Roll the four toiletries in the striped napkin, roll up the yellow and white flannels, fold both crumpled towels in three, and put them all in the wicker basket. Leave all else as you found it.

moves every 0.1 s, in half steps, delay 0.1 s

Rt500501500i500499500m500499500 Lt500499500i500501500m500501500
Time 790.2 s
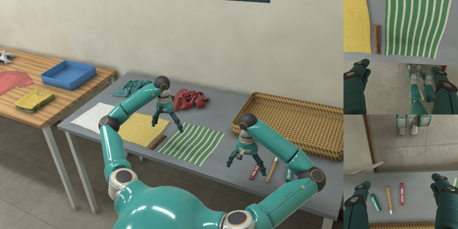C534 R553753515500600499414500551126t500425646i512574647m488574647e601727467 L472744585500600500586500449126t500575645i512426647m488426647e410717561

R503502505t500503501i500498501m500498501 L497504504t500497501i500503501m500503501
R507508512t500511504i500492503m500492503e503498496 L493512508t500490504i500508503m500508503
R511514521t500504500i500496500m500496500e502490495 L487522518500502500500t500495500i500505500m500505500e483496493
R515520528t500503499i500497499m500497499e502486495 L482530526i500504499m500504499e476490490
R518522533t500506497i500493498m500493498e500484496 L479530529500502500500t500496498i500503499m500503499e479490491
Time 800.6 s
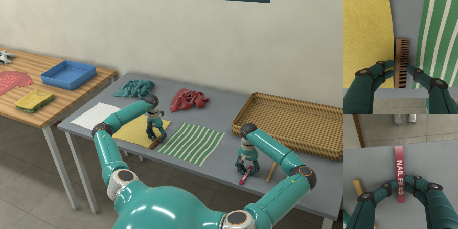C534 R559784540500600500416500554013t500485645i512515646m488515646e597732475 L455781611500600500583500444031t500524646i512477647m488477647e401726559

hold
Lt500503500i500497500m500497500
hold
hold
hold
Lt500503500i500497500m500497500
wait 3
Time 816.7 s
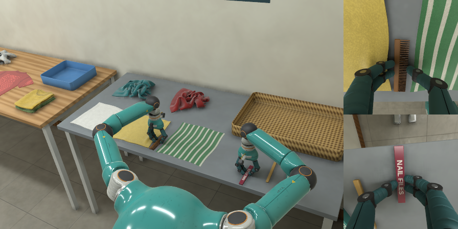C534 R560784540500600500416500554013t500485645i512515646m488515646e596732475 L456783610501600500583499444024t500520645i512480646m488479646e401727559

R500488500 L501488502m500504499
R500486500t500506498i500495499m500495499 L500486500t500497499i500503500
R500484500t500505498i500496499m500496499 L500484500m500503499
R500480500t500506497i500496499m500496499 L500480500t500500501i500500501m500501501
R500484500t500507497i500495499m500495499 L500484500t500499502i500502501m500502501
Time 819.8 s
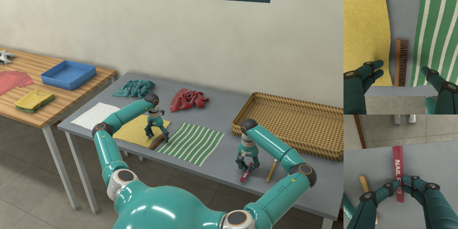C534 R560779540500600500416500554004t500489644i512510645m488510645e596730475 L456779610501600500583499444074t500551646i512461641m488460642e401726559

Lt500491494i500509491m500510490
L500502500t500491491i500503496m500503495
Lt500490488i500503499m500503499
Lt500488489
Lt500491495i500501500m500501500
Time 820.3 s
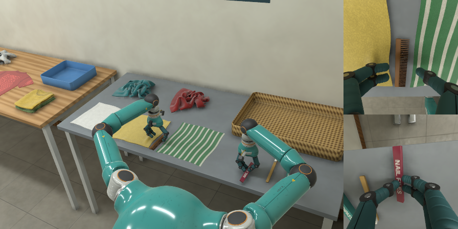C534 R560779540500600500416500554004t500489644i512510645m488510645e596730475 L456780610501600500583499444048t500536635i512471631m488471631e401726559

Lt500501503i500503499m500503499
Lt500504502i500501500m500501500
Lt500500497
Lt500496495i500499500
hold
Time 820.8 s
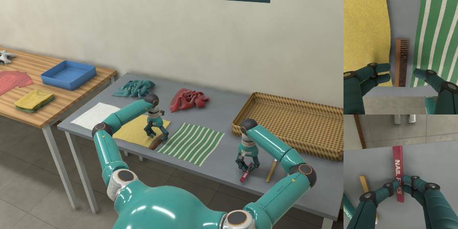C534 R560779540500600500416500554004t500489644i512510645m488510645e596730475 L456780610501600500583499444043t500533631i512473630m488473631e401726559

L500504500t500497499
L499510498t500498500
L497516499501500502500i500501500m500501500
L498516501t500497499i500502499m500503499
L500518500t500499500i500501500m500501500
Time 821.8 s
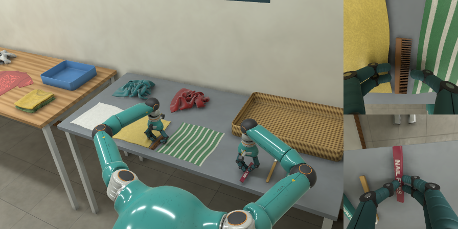C534 R560779540500600500416500554004t500489644i512510645m488510645e596730475 L455785610500600500583500444036t500527630i512474631m488475631e400728559

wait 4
L500502500
L500504500
L500504500
hold
L500502500
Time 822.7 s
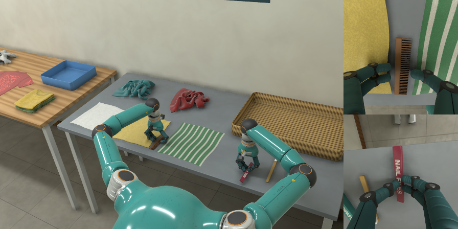C534 R560779540500600500416500554004t500489644i512510645m488510645e596730475 L455786610500600500583500444036t500527630i512474631m488474630e400728559

L500504500
hold
L500502500
L500502500
hold
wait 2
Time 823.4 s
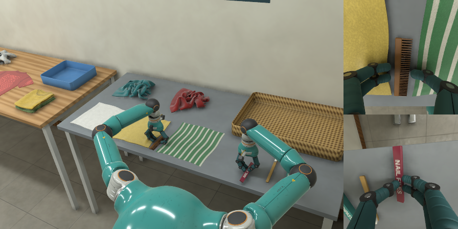C534 R560779540500600500416500554004t500489644i512510645m488510645e596730475 L455787610500600500583500444036t500527630i512474631m488474630e400728559

hold
L502502499
hold
L502502499
Li500501500
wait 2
Lt500495500i500505500m500505501
Li500505500
Li500505500m500505500
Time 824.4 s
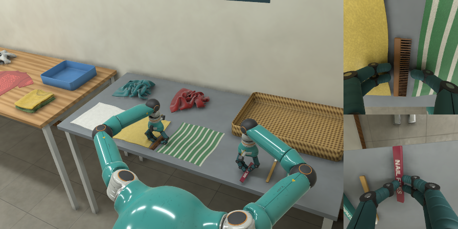C534 R560779540500600500416500554004t500489644i512510645m488510645e596730475 L456787610500600500583500444032t500525630i512476631m488476631e400729559

Lt500497500i500505500m500505500
Li500505500m500505500
Lt500497499i500505500m500505500
Lt500500498i500501499m500501499
Lt500497498i500503499m500503499
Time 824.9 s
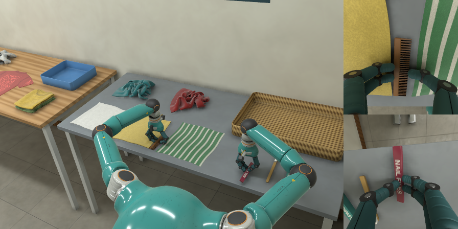C534 R560779540500600500416500554004t500489644i512510645m488510645e596730475 L456787610500600500583500444024t500522630i512481631m488481631e400728559

hold
Li500503499m500503499
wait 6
L500500500
L500496500
L500490500
L500484500
L500484500
L500484500
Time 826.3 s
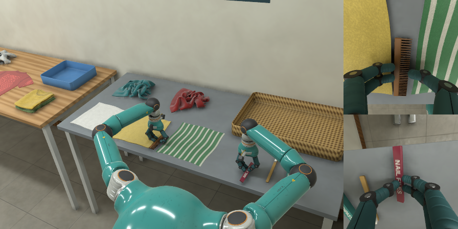C534 R560779540500600500416500554004t500489644i512510645m488510645e596730475 L456784610500600500583500444024t500522630i512481630m488481630e400728559

L500484500
L500484500
L500486500
L500486500
L500488500
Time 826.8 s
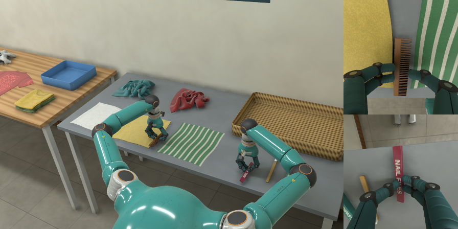C534 R560779540500600500416500554004t500489644i512510645m488510645e596730475 L456780610500600500583500444024t500522630i512481630m488481630e400726559

L500490500
hold
hold
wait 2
L502500499
L503500496 B501502500
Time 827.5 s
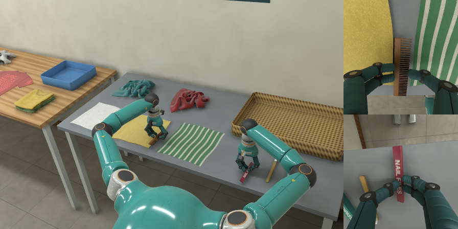C534 R560779540500600500416500554004t500489644i512510645m488510645e596730475 L456779610500600500583500444024t500522630i512481630m488481630e401726559

L504500495 B502503500
L504502495 B502503500
L505502493 B502504500
L506498490 B502505500
L505498488 B503506500
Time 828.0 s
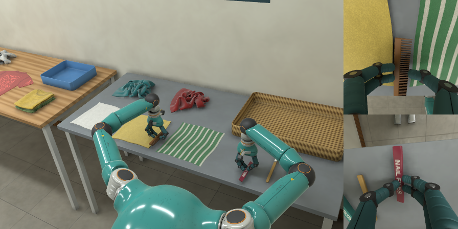C534 R559779542500600500416500554004t500489644i512510645m488510645e595730477 L456779610500600500583500444024t500522630i512481630m488481630e399726561

L507500487 B504506500
L510502485 B504507500
L512500484 B504508500
L509500484 B505509500
L509500484 B505509500
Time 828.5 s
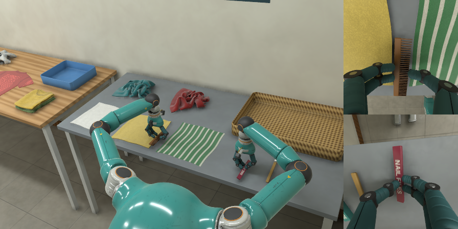C534 R556779545500600500416500554004t500489644i512510645m488510645e593730481 L456779609500600500583500444024t500522630i512481630m488481630e396726564

L513500482498500501500 B506510500
L514498479 B506511500
L514500479 B506511500
L513502477 B506512500
L516500475 B507512500
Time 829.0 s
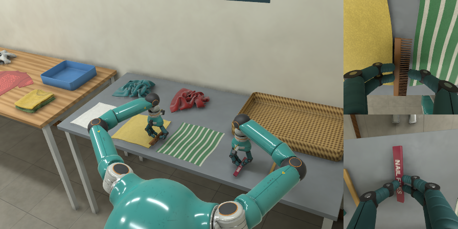C534 R553779551500600500416500554004t500489644i512510645m488510645e589730486 L456779610499600500583500444024t500522630i512481630m488481630e393726570

L516500475 B507513500
L516500475 B507513500
L515500474 B508513500
L517500473 B508514500
L519500472 B508515500
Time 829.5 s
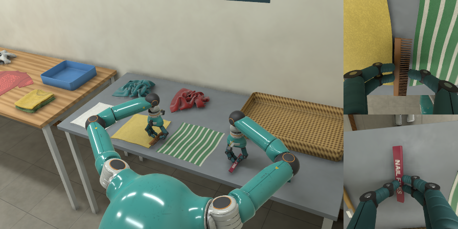C534 R549779558500600500416500554004t500489644i512510645m488510645e585730494 L456779610499600500583501444024t500522630i512481630m488481630e389726577

L519500472 B508515500
L516500471 B508515500
L518500470 B508515500
L519500472 B508515500
L519500472 B508515500
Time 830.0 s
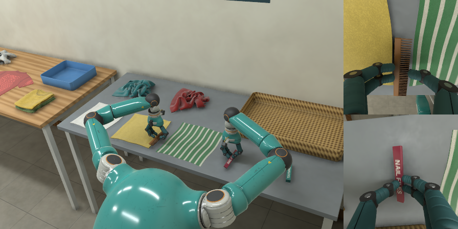C534 R544779566500600500416500554004t500489644i512510645m488510645e580730501 L456779609499600500583501444024t500522630i512481630m488481630e385726586

L520500469e506494499 B509515500
L520500469 B509515500
L519502472 B508515500
L518500470 B508515500
L518498470 B508515501
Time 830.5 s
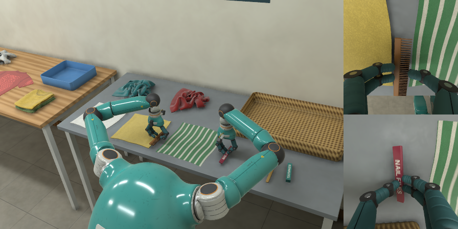C534 R539779574500600500416500554004t500489644i512510645m488510645e576730509 L456779609499600500583501444024t500522630i512481630m488481630e383725595

L519500472 B508515501
L519502472 B508515500
L516500471 B508515499
L517500473 B508514500
L517500473 B508514500
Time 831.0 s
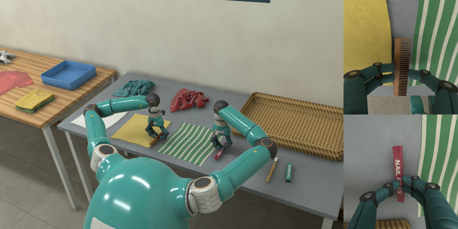C534 R535779582500600500416500554004t500489644i512510645m488510645e571730517 L456779609499600500583501444024t500522630i512481630m488481630e382726604

L517500473 B508513500
L516500475 B507513500
L514500476 B507512500
Rt500510495m500496499 L514500476 B507512500
L515500478 B506512500
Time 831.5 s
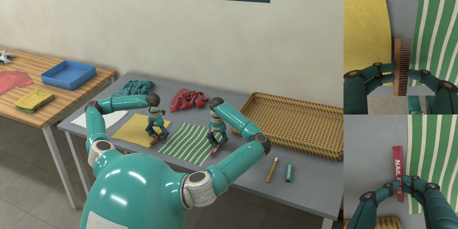C534 R530779589500600500416500554004t500489644i512510645m488510645e567730524 L456779609499600500583501444024t500522630i512481630m488481630e382727612

L514500479 B506511500
L511500478 B506510500
L512500480 B505509500
L512500484 B505509500
L509500484 B504508500
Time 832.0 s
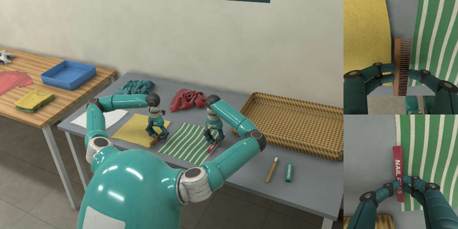C534 R527779594500600500416500554004t500489644i512510646m488511646e564730529 L456779609499600500583501444024t500522630i512481630m488481630e383727618

L508500485 B504508500
L507500487 B504507500
L508498489e507490501 B504506500
L507500492e507492501 B503505500
L506500490 B502505500
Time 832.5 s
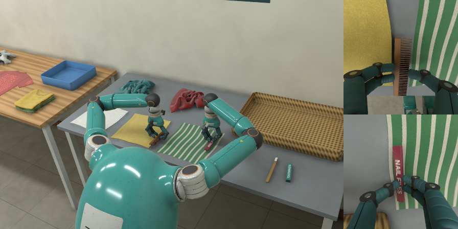C534 R525779598500600500416500554004t500489644i512510646m488511646e562730533 L456779610499600500583501444024t500522630i512481630m488481630e383726622

L504500491 B502504500
L503498494 B502503500
hold
L504500498
hold
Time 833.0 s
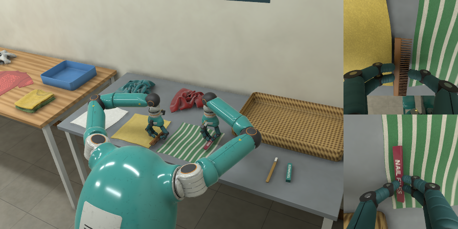C534 R524779600500600500416500554004t500489644i512510646m488511646e561730534 L456779610499600500583501444024t500522630i512481630m488481630e383726623

hold
hold
R501500497500492500500 L506500499500492500500
R502500492500484500500 L513500495500484500500
R502498487500476500500 L520500491500474500500
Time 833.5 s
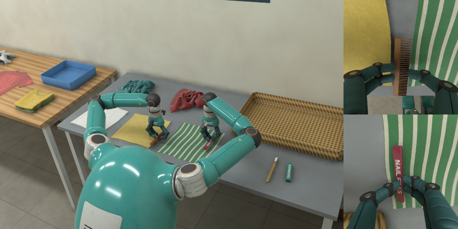C534 R524779599500600500414500550004t500489644i512510646m488511646e561730534 L457779609499600500585500447024t500522630i512481630m488481630e385726623

R503498485500470500500 L524502489500468500500
R502498483500466500500 L527502490500466500500
R502500483500464500500 L527502490500464500500
R504498482500464500500 L527500490500464500500
R504498482500464500500 L528500489500464500500
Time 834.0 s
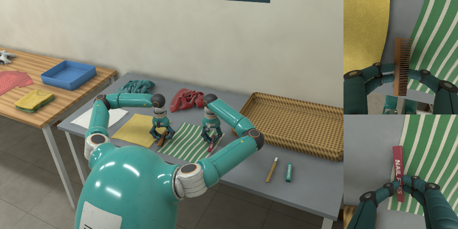C534 R525778595500600500403500523004t500489644i512510646m488511646e564730530 L464779606499600500597501475024t500522630i512481630m488481630e393727624

R504498482500466500500 L528500489500464500500
R503500485499466498500 L527500490501464497500
R503498485499464498500 L527502490501464497500
R502498483500464500500e508494486 L527502490500466500500
R504498482500466500500e509492484 L528500489500466500500e529492498
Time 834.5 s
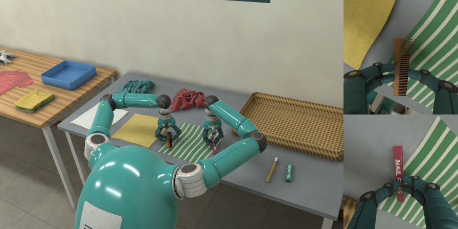C534 R526778590500600500401500489004t500489644i512510646m488511646e566730527 L471779604500600500600500509024t500522630i512481630m488481630e400728624

R504498482500466500500 L528500489500464500500
R502500483500466500500 L528500489500464500500
R502500483500464500500 L527502490500464500500
R505498484500464500500 L527500490501464497500
R504498482500466500500 L528500489499466498500
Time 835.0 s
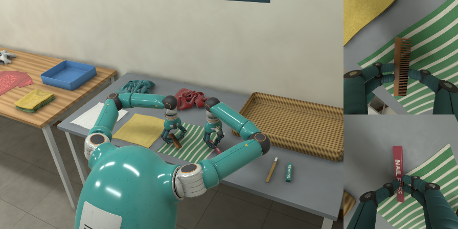C534 R527777586500600500409500458004t500489644i512510646m488511646e568730523 L479779601499600500591501541024t500522630i512481630m488481630e408726623

R502498483500466500500 L528502489500466500500
R503498485500464500500 L528502489500464500500
R503500485500464500500 L527500490500464500500
R502500483500466500500 L527500490500464500500
R504498482499466498500 L527502490500464500500
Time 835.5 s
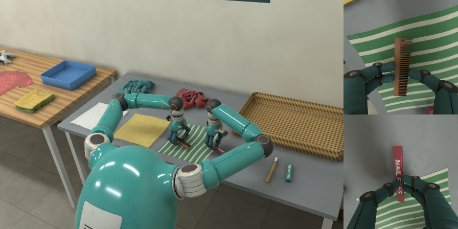C534 R527777581500600500428500431004t500489644i512510646m488511646e570730519 L486780598500600500573500569024t500522630i512481630m488481630e416726622

R504498482499466498500 L527502490500466500500
R501498486500470500500e508496485 L522506490500470500500
R502500487500476500500e505494488 L517510493501476497500
R502500495500486500500e504496491 L510514497501486497500
L506518499
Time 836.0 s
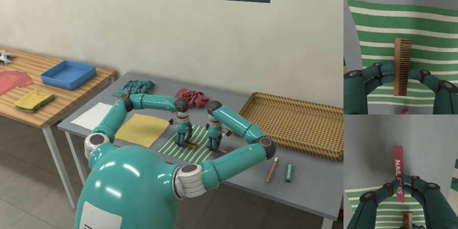C534 R528777577500600500449500414004t500489644i512510646m488511646e571729516 L492781596500600500551500586024t500522630i512481630m488481630e421727620

R500500500 L502518499
L500514500
L500506500
Rt500509496m500494498
hold
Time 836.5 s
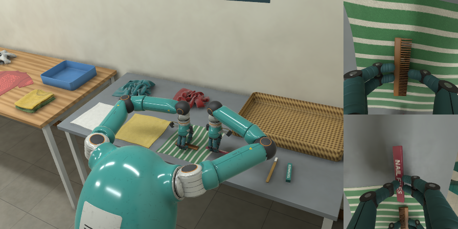C534 R528777577500600500449500414004t500489644i512510646m488511646e571729516 L493785596501600500551500586024t500522630i512481630m488481630e421729620

hold
L500500500
L500502500
L500504500
L500504500499500503500
L500504500
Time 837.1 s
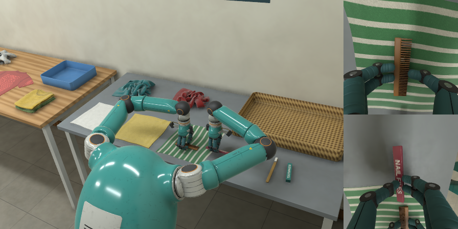C534 R528777577500600500449500414004t500489644i512510646m488510646e571729516 L492785596500600500551500586024t500522630i512481630m488481630e422729620

hold
L500504500
hold
L500504500500498500500
hold
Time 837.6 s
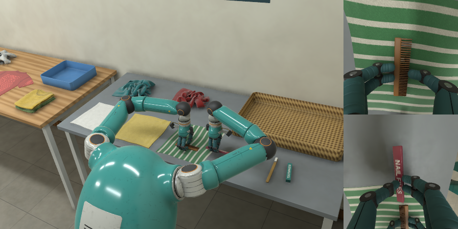C534 R528777577500600500449500414004t500489644i512510646m488510646e571729516 L492786596499600500551501586024t500522630i512481630m488481630e422730620

L500504500
L500500500
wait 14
Lt500499500i500501500m500501500
L500500500502502499500t500501500i500499500m500499500
Lt500502500i500498500m500498500
Lt500501500i500499500m500499500
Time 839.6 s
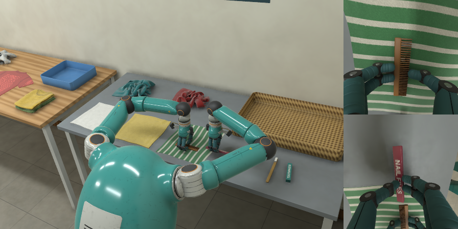C534 R528777577500600500449500414004t500489644i512510646m488510646e571729516 L493786596500600501551500586025t500523630i512481630m488481630e422730620

Lt500504500i500495500m500495500
L500498500t500503500
L498490501t500506500i500492500m500492500
L496482502t500501500i500497500m500497500
L495476503t500504500i500495500m500494500
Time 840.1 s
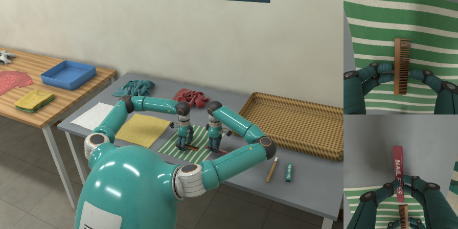C534 R528777577500600500449500414004t500489644i512510646m488510646e571729516 L492784596500600500551500586037t500528630i512474631m488474631e421729620

L489472506t500502500i500498500m500498500
L475470516t500505500i500495500m500495500
L457474526t500502500i500497500m500498500
L439480535t500504502i500495502m500495502
L429484541t500502501i500497501m500497501
